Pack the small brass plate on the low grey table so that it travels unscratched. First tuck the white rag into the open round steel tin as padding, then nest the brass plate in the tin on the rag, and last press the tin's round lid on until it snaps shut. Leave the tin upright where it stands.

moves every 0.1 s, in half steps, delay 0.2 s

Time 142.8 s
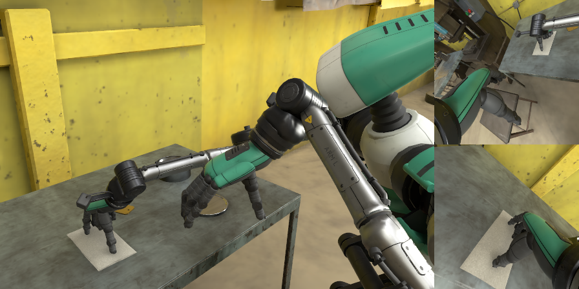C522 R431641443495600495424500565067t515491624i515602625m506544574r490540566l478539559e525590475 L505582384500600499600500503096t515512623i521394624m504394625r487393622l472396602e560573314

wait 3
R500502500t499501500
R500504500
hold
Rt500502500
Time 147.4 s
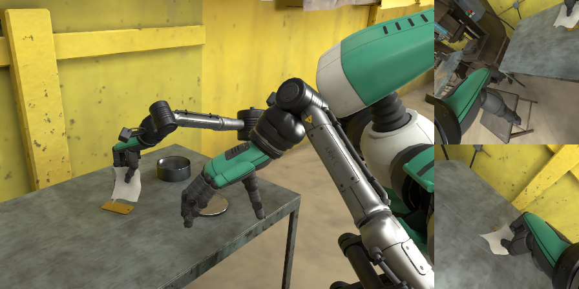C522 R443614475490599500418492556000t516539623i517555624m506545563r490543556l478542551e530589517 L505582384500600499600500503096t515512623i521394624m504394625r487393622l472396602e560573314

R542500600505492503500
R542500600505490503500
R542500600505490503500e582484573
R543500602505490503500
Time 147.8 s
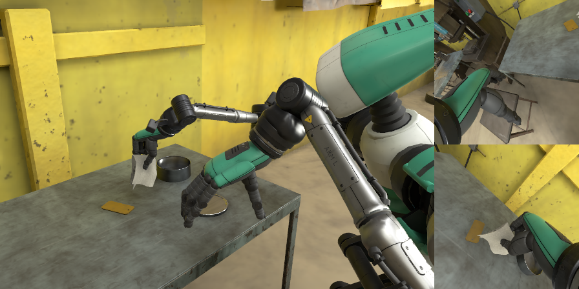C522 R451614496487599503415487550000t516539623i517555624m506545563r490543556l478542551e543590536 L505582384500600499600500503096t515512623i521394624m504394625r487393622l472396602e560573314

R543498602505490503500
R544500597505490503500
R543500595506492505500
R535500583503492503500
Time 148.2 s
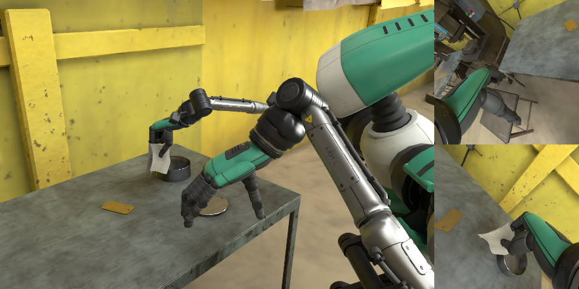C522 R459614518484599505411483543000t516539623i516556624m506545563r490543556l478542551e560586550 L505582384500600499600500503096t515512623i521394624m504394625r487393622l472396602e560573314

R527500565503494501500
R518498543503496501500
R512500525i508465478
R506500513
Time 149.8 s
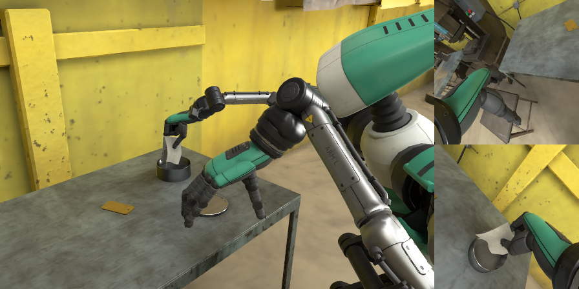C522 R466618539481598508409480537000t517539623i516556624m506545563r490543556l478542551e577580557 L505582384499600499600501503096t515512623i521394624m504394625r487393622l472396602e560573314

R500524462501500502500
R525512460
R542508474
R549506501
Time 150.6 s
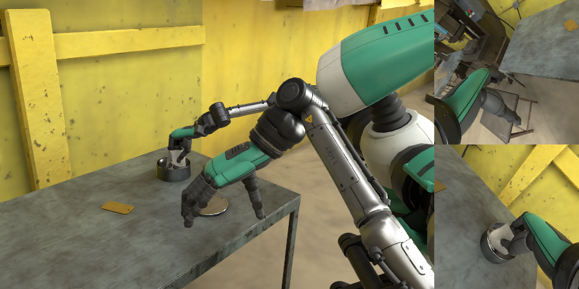C522 R471627536481598508410479537000t517539623i516556624m506545563r490543556l478542551e581579558 L505582384500600499600501503096t515512623i521394624m504394625r487393622l472396602e560573314

R460506525
R456506501
R463510482e461520489
R487520479
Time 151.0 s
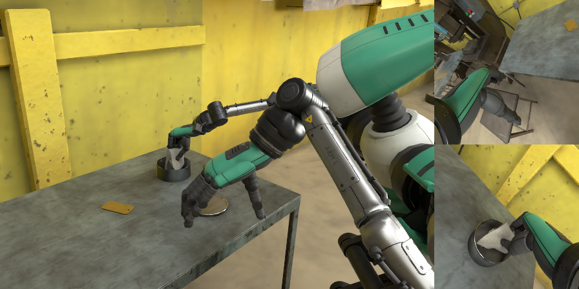C522 R467629544481598507409480537000t517539623i516556624m506545563r490543556l478542551e580580558 L505582384500600499600501503096t515512623i521394624m504394625r487393622l472396602e560573314

R509526482
R518534490
R511532494
R506522498
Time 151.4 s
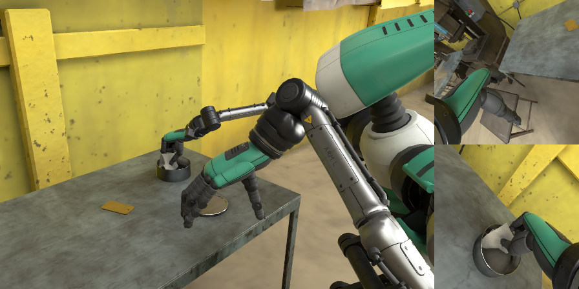C522 R464633540481598508410479537000t517539623i516556624m506545563r490543556l478542551e576583557 L505582384500600499600500503096t515512623i521394624m504394625r487393622l472396602e560573314

R502510499
hold
hold
Rt504535481i508465479
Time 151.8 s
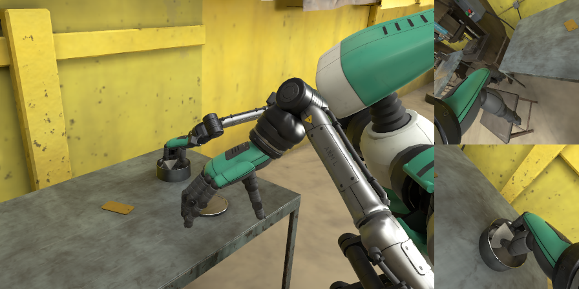C522 R465638539481598508410479537000t517539623i516556624m506545563r490543556l478542551e576584557 L505582384500600499600500503096t515512623i521394624m504394625r487393622l472396602e560573314

Rt502525488i505474487m500500502r500499502l500499501
Rt500505498i501494497m500499507r500498506l500499503
Rt499489501i499510501m500500507l501498506
Rt498487501i498512501m500499509
Rt498485501i498513501r500500502
Rt499494501i499505501r500500502l500500502
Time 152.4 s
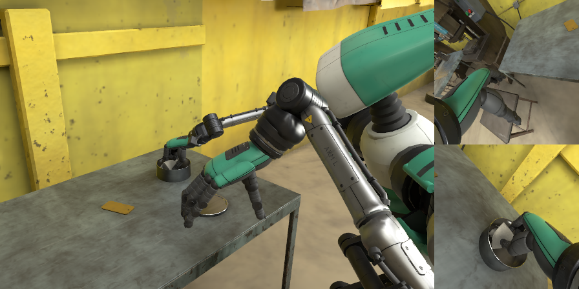C522 R465638540481598508410479537000t516538623i516557624m506544568r490541561l478540554e576584557 L505582384500600499600500503096t515512623i521394624m504394625r487393622l472396602e560573314

Ri500501500r500500502
R500494500r500500502l500500502
R502476499i500499500r500500502
R506454498t500501500
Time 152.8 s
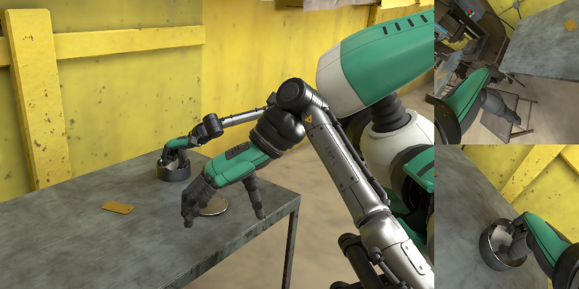C522 R465638540481598508409479537015t515525624i515568626m506543574r490541564l478539558e576584557 L505582384500600499600501503096t515512623i521394624m504394625r487393622l472396602e560573314

R510430497r500500501
R513420494
R511428494
R510448497
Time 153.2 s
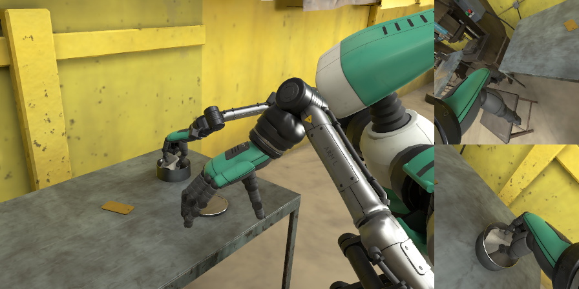C522 R466630539481598508410479537014t515526624i515567626m506543574r490541565l478539559e578581558 L505582384500600499600500503096t515512623i521394624m504394625r487393622l472396602e560573314

R506472498
hold
hold
hold
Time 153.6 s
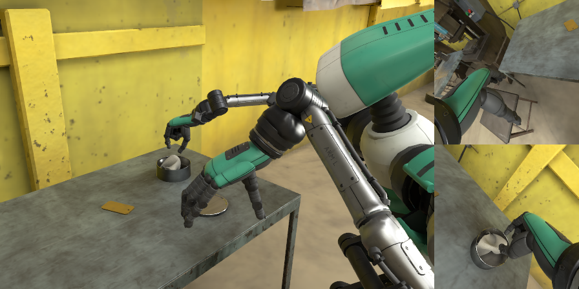C522 R468618539481598508410479537014t515526624i515567626m506543574r490541566l478539559e579579558 L505582384500600499600500503096t515512623i521394624m504394625r487393622l472396602e560573314

Rt500499500i500502500
Rt500491502i499511502
Rt500477502i499525501
Rt500468499i500531498
Rt501471497i501526496
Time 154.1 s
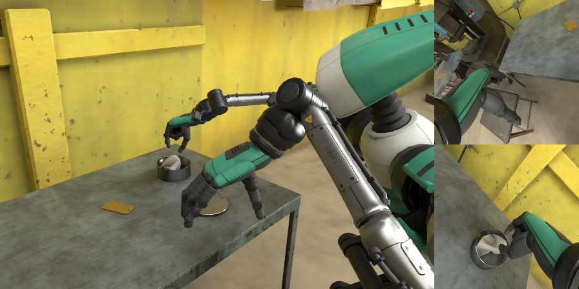C522 R468618539481598508410479537018t515524625i515571626m506543574r490541566l478539559e579579558 L505582384500600499600501503096t515512623i521394624m504394625r487393622l472396602e560573314

hold
hold
hold
hold
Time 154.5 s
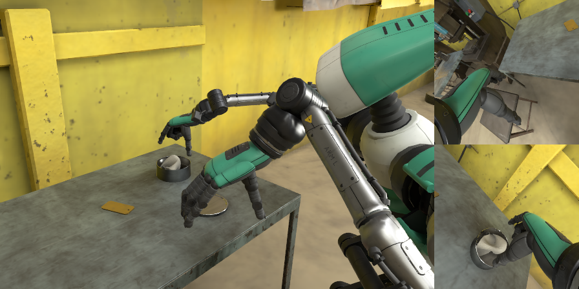C522 R468618539481598508410479537069t515490624i515604624m506543574r490541566l478539559e579579558 L505582384500600499600501503096t515512623i521394624m504394625r487393622l472396602e560573314

R489500487504488499500t500507501i500492502
R480500471508476499500t500512501i500486501
R472502459511468501500t500514500i500484497
R469504455513466500500t500512496i500488493
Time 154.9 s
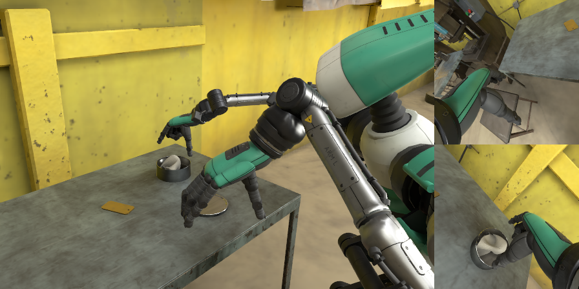C522 R468618538481598508408479534069t516490624i515604624m506543574r490541566l478539559e579579558 L505582384499600499600501503096t515512623i521394624m504394625r487393622l472396602e560573314

R468504453513464500500t499511489i500489485
R468504453512464498500t500512484i500492488
R470502453512464498500t500506489i500497492
R469502455513462500500t501504493i501498496
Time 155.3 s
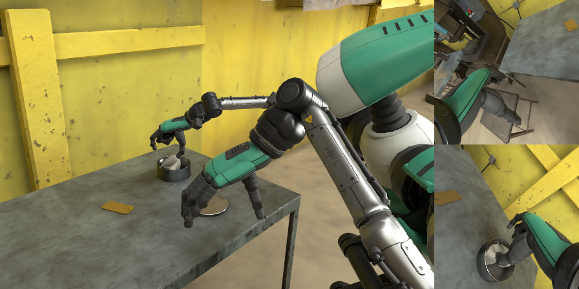C522 R461619529478597512403477509041t516508620i515583617m506543574r490541566l478539559e573583556 L505582384500600499600501503096t515512623i521394624m504394625r487393622l472396602e560573314

R469502455513462500500t500503499i501497499
R468504453513464500500t500502498i500499498e465506484
R468504453513464500500t500503499i500497499
R468502453513464500500t500500499i500501500
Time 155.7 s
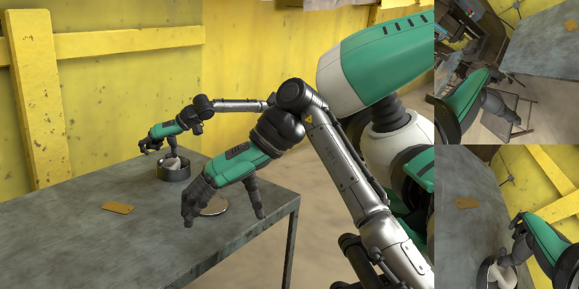C522 R455620519476596514404478481030t516515608i516578608m506543574r490541566l478539559e566586553 L505582384499600499600501503096t515512623i521394624m504394625r487393622l472396602e560573314

R470504453513462500500i500501500
R468504453513462500500
R469502455513464500500
R471502455512464498500
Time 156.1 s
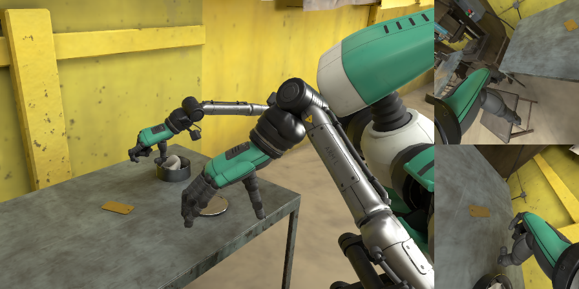C522 R448621509472594516413482455029t516517607i516577608m506543574r490541566l478539559e559588549 L505582384500600499600500503096t515512623i521394624m504394625r487393622l472396602e560572314

R471502455513464500500
R468504453513462500500
R469506455513462500500
R471508455513464500500
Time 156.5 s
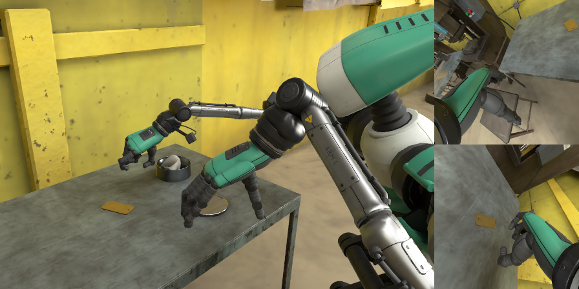C522 R442621499467593517428487432029t516516607i516578607m506543574r490541566l478539559e550589542 L505582384499600499600501503096t515512623i521394624m504394625r487393622l472396602e560572314

R471520455513464500500
R471532455513464500500
R476552464510470499500
R483568474508478499500
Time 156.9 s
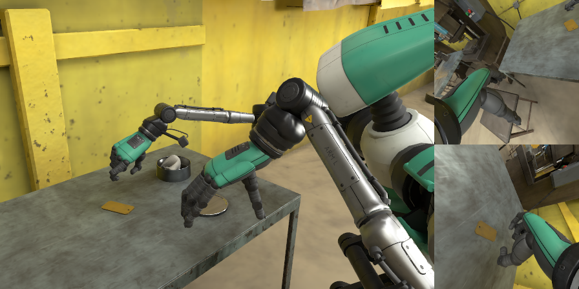C522 R436624490463592516449494414029t516516607i516578607m506543574r490541566l478539559e541590533 L505582384499600499600501503096t515512623i521394624m504394625r487393622l472396602e560572314

R491568486
R496552495
R500528500
Re501498504
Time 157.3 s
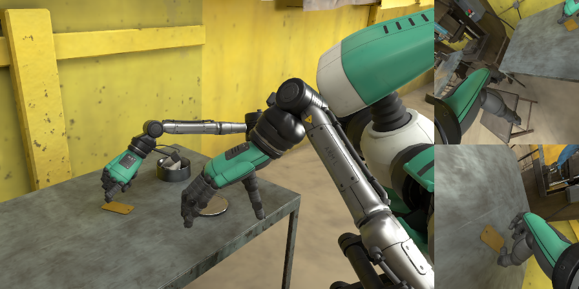C522 R432636484461591515464500407029t516516607i516578607m506543574r490541566l478539559e536594524 L505582384500600499600500503096t515512623i521394624m504394625r487393622l472396602e560573314

hold
hold
hold
R503502501500498500500
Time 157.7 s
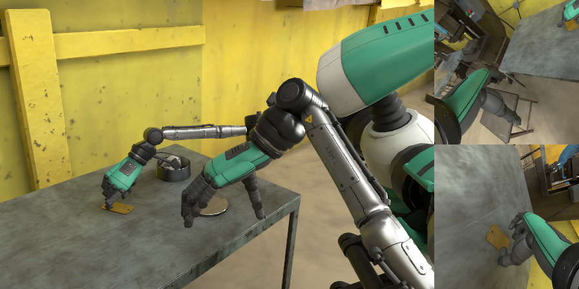C522 R431640484461591515463500407029t516516607i516578607m506543574r490541566l478539559e536595524 L505582384500600499600500503096t515512623i521394624m504394625r487393622l472396602e560573314

R503506501
R505508503
R504508501
R504508501
R504508501
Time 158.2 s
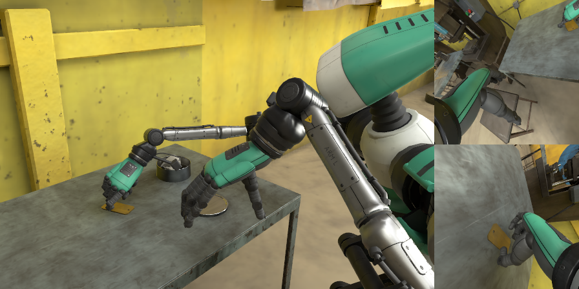C522 R432641484461591515464500407029t516516607i516578607m506543574r490541566l478539559e537596524 L505582384500600499600500503096t515512623i521394624m504394625r487393622l472396602e560573314

R503508501
R501508502
R500510500
R500510500
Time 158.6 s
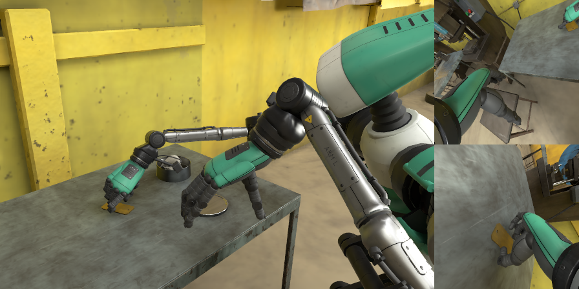C522 R433643484461591515464500407029t516516607i516578607m506543574r490541566l478539559e537597525 L505582384500600499600500503096t515512623i521394624m504394625r487393622l472396602e560573314

R500508500
R500508500
R502510499
R500498500t500499500
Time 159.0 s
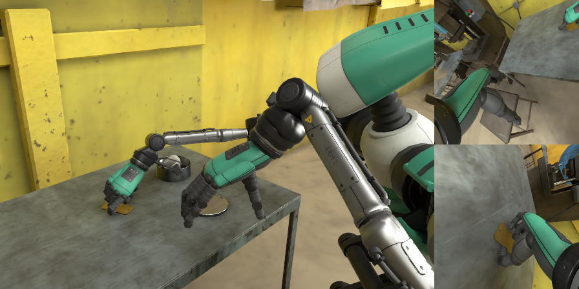C522 R432645484460591515464500407029t516516607i516578607m506543574r490541566l478539559e537597525 L505582384500600499600501503096t515512623i521394624m504394625r487393622l472396602e560573314

R500498500
hold
hold
hold
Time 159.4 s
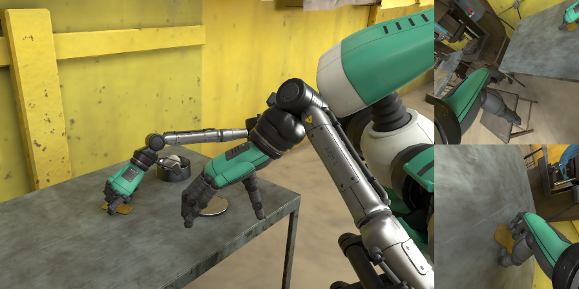C522 R432645484461591515464500407030t516516607i516578607m506543574r490541566l478539559e537597524 L505582384500600499600500503096t515512623i521394624m504394625r487393622l472396602e560573314

hold
Rt501505499i501495500
hold
Ri501495500
Rt500499500i500495500
R502500499t500501500i500497500
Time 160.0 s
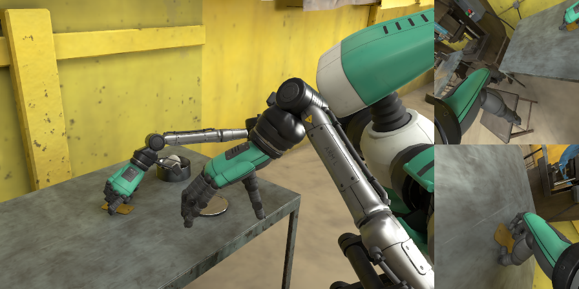C522 R432645484461591515464500407025t516519606i517574607m506543574r490541566l478539559e537597524 L505582384500600499600501503096t515512623i521394624m504394625r487393622l472396602e560573314

R502504499t500509498i501492497m500500498r500500498l501500498
R500508500t501516496i502487494m500500497r500500497
R500510500t501518495i503484493m500500497l501500497
R500512500t502518495i503483493m500500497r500500497
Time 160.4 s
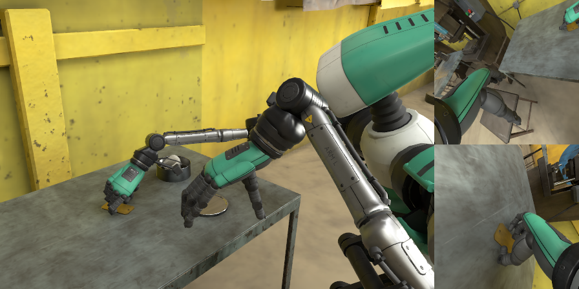C522 R433645484460591515464499407024t516519607i516573608m506543574r490541565l478539559e537597525 L505582384499600499600501503096t515512623i521394624m504394625r487393622l472396602e560573314

Rm500500497r500500497l501500498
Rm500500497l500500498
Rm500500497r500500497l500500498
hold
Rm500500497r500501497l500501498
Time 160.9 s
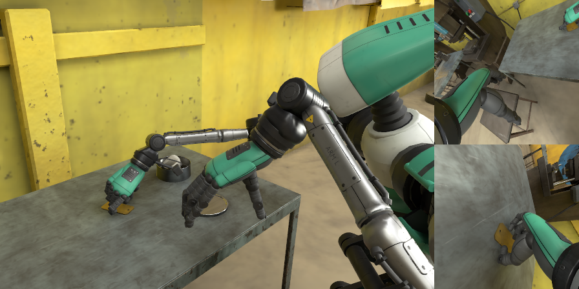C522 R433645484460590515464499407024t516519607i516573608m506543568r490540560l479540555e537598524 L506582384499600499600501503096t515512623i521394624m504394625r487393622l472396602e560573314

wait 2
R500498500m500501498r500501499l500501498
R500492500
R500474500
R500452500t501519493m500501499r500501499
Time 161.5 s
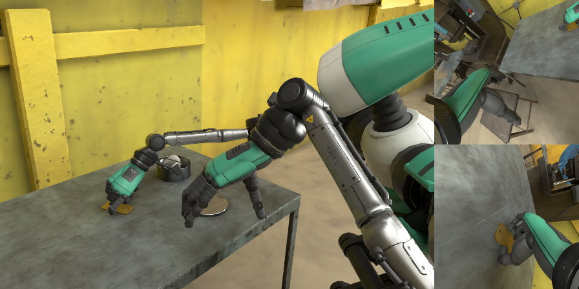C522 R433645484460591515464500407024t516519607i516573608m506544564r490541557l478541552e537598524 L506582384499600499600501503096t515512623i521394624m504394625r487393622l472396602e560573314

R503428503
R504420507500504500500
R513426521497516503500
R522444535495528506500
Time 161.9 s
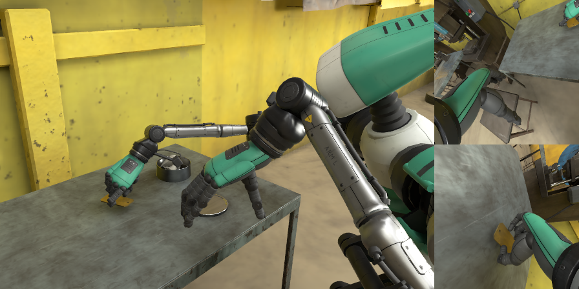C522 R433636484460591515464500407025t517519608i516573608m506545563r490542556l478541551e537595526 L505582384499600499600501503096t515512623i521394624m504394625r487393622l472396602e560573314

R527468546494534506500
R527484544494536506500e542490547
R527496544494536506500
R527498544494536506500
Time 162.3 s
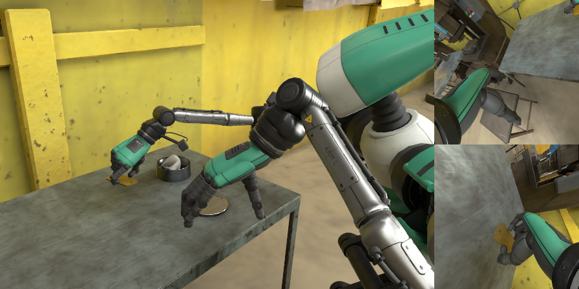C522 R436624491460590519449496414025t517520608i516573608m506545562r490543556l478541551e542591534 L505582384500600499600501503096t515512623i521394624m504394625r487393622l472396602e560573314

R527500546494536506500
R527500546494536506500
R527500544494536506500
R527498544495536506500
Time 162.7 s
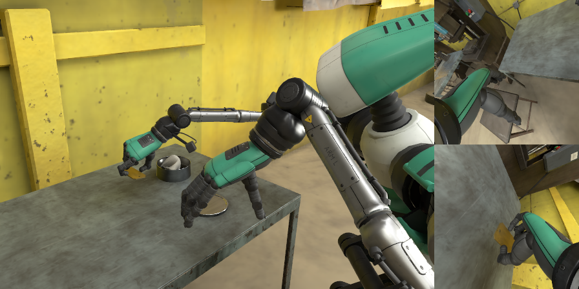C522 R442624501462589525429489431025t517520608i516573608m506545562r490543556l478541551e551590543 L505582384500600499600500503096t515512623i521394624m504394625r487393622l472396602e560573314

R527498544495536506500
R527498544494536506500
R525498545494536506500
R525498547494536506500
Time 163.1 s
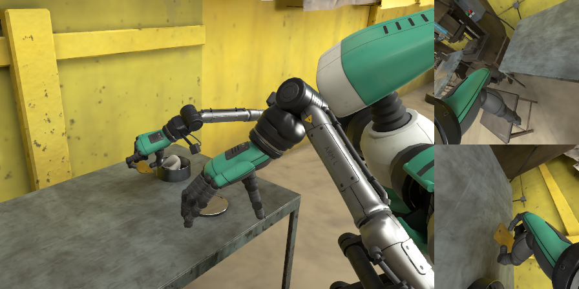C522 R447624510466589531414483452025t517520608i516573608m506545562r490543556l478541551e558590548 L505582384500600499600500503096t515512623i521394624m504394625r487393622l472396602e560573314

R527500546494536506500
R527498544495536506500
R527500544495538506500
R527500544494536506500
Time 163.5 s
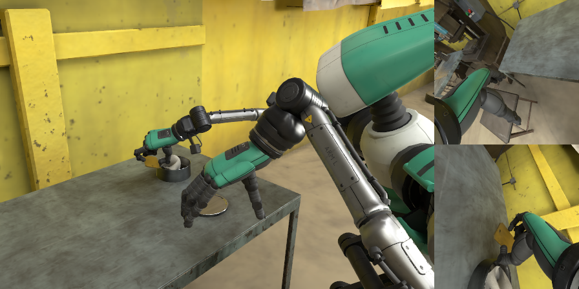C522 R452624520470589534406477477025t517520608i516573608m506545562r490543556l478541551e564589551 L505582384500600499600500503096t515512623i521394624m504394625r487393622l472396602e560573314

R527500546494536506500e516488510
R527498546495536506500
R527502546495536506500
R527510546495534506500
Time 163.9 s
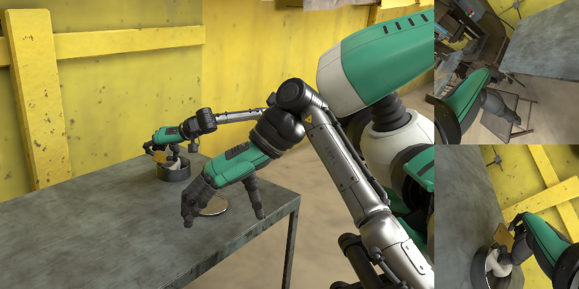C522 R458624530475589537404472503025t517520608i516573608m506545562r490543556l478541551e568588553 L505582384500600499600500503096t515512623i521394624m504394625r487393622l472396602e560573314

R521522539497524503500
R515532527498514501500
R508524512
hold
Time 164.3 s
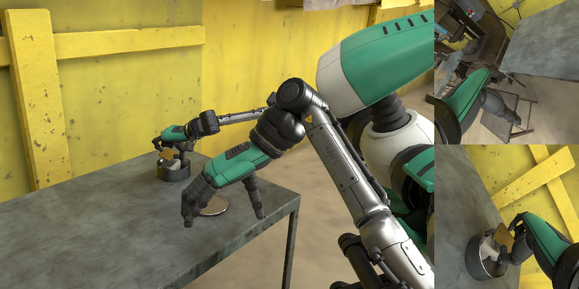C522 R463627539481590539408469526025t517520608i516573608m506545562r490543556l478541551e570587555 L505582384499600499600501503096t515512623i521394624m504394625r487393622l472396602e560573314

hold
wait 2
R500500500
R502502499
R502506499
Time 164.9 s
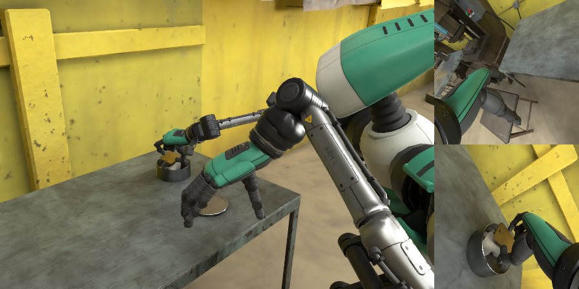C522 R464630541482590539409470528025t517520608i516573608m506545562r490543556l478541551e571588555 L505582384500600499600500503096t515512623i521394624m504394625r487393622l472396602e560573314

R502510499
R502510499t501519493i503481492
R503508497
R505508496
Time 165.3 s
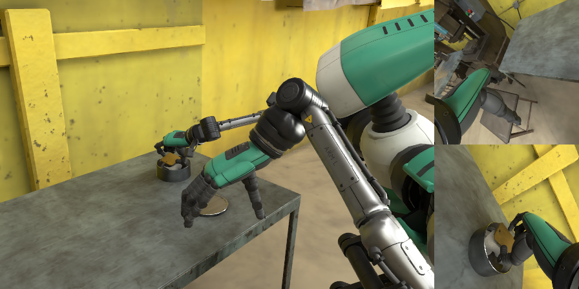C522 R464632541482590539409470528025t517520608i516573608m506545562r490543556l478541551e571588555 L505582384500600499600500503096t515512623i521394624m504394625r487393622l472396602e560573314

R508508498
R508508498
R504508499
R502508499
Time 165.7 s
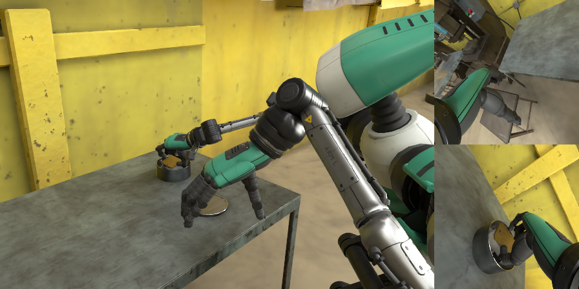C522 R465634540482590539409470528025t517520608i516573608m506545562r490543556l478541551e571588555 L505582384500600499600500503096t515512623i521394624m504394625r487393622l472396602e560573314

R501510502t501511497i501492498
R501510502501500502500i500496501
R500508500t500489505i499503507m500498512r500498510l501498509
Rt500492505i499502506
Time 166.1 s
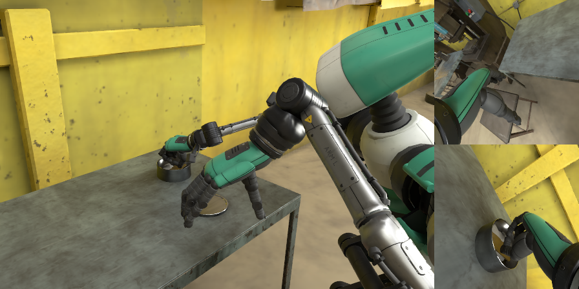C522 R465636540482590539409470528000t518540601i520554601m506545562r490543556l478541551e572589555 L505582384500600499600500503096t515512623i521394624m504394625r487393622l472396602e560573314

Rt499496504i499500505
Ri500496501
R500498500t500499500i500503500
R500482500t500496499i499509499
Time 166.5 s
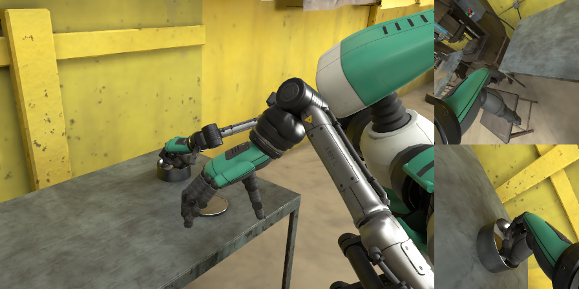C522 R465636540481590540409469528000t518534607i519555608m506543574r490541566l479539559e572589555 L505582384500600499600500503096t515512623i521394624m504394625r487393622l472396602e560573314

R500460500t500496500
R504438499
R509428495
R516434491
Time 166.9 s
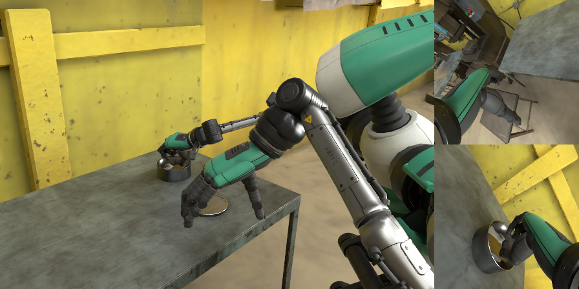C522 R465631540481590540409469528007t517531606i518563608m506543574r490541566l479539560e572588555 L505582384500600499600500503096t515512623i521394624m504394625r487393622l472396602e560573314

R520448490
R515470493
R505488496
hold
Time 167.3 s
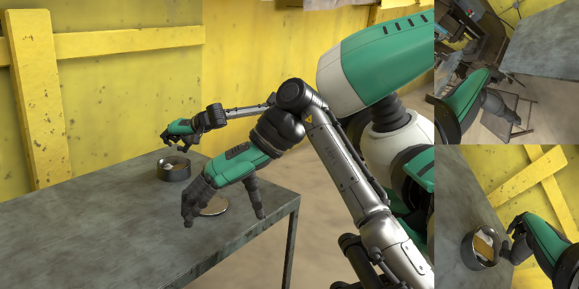C522 R468619539481590540409469528008t517530607i518563608m506543574r490541566l479539560e574584556 L505582384500600499600500503096t515512623i521394624m504394625r487393622l472396602e560573314

hold
hold
R502498499t500497504i499506504m500501503
Rt500481514i498525509m499509519r499500509l500499504
